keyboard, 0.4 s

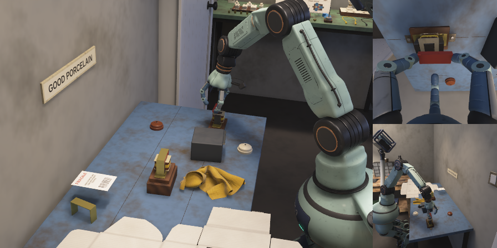R 133 742 1596, -19 98 5, -70 -10 -71, 60, tips 0 -43 146, 38 23 147, -23 13 144. Base. Camera 1642, 2 46 89, 100 -3 0

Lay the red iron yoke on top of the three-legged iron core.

> d8 f7 w8 q3 x15
